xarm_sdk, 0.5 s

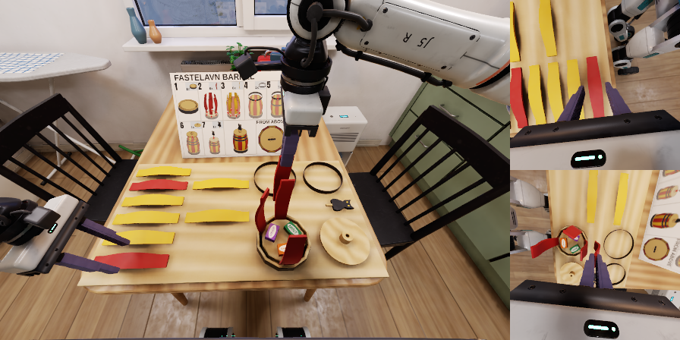R 442 -69 240, 4 1 -100, 100 -4 4, 5. L 294 321 71, 2 -34 -94, -100 -3 -1, 51. Base. Head 0 49. Camera 148 0 537, 66 0 -75, 0 -100 0
right.set_servo_cartesian([441.6, -68.7, 240.2, 177.6, -0.5, 87.6])
right.set_gripper_position(32)
left.set_servo_cartesian([293.9, 321.5, 70.5, -179.7, -19.7, -88.2])
left.set_gripper_position(336)
base.move(0.0, 0.0, 0.0)
head.move(-0.1, 48.7)

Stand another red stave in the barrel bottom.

right.set_servo_cartesian([430.8, -104.5, 241.3, 180.0, 0.2, 67.1])
right.set_gripper_position(0)
left.set_servo_cartesian([294.0, 321.2, 70.7, -179.7, -19.8, -88.2])
base.move(-0.2, 0.0, 0.0)
head.move(-0.3, 48.7)
